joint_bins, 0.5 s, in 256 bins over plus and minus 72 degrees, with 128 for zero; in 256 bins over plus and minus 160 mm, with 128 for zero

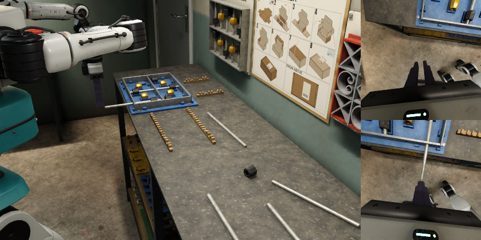R joints 88 9 -98 81 -91 82 113, 470 5 39, 0 -1 -100, -65 -76 0, 0. L joints 95 19 -106 46 -76 83 1, 624 217 81, 0 0 -100, -42 -91 0, 17. Torso joints 331. Base. Camera -388 -918 552, 75 49 -43, 54 -84 -2

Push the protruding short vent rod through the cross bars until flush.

126 132 128 117 128 127 113 1 128 128 128 128 128 128 128 33 128 128 128 128
